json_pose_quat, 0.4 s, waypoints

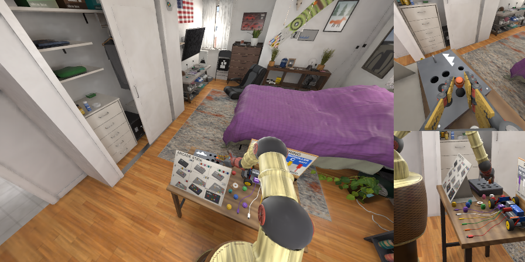R 757 7 112, 63 51 -59, 63 -78 0, 26. Base. Camera 64 190 1020, 76 0 -66, 0 -100 0
{"arm": {"position": [0.757, 0.007, 0.112], "rotation": [0.153, -0.841, -0.295, -0.427], "gripper": 0.026}, "base": [0.000, 0.000, 0.000]}

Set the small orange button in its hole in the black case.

{"arm": {"position": [0.826, 0.050, 0.108], "rotation": [0.153, -0.839, -0.300, -0.428], "gripper": 0.022}}
